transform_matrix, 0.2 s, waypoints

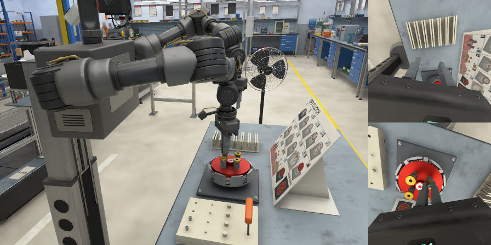R 495 24 131, -1 0 -100, -38 93 0, 8. L 520 277 222, 0 0 -100, 90 -43 0, 46. Base. Camera 493 -869 575, -15 92 -36, 99 15 -2
right matrix: -0.927 -0.376 -0.005 0.495 -0.376 0.927 0.000 0.024 0.005 0.002 -1.000 0.131; gripper: 0.008
left matrix: 0.430 0.903 0.000 0.520 0.903 -0.430 0.001 0.277 0.000 -0.001 -1.000 0.222; gripper: 0.046
base: 0.000 0.000 0.000

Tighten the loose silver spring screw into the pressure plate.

right matrix: -0.974 -0.226 -0.006 0.495 -0.226 0.974 0.001 0.024 0.005 0.002 -1.000 0.131; gripper: 0.023
base: 0.000 0.000 -0.001
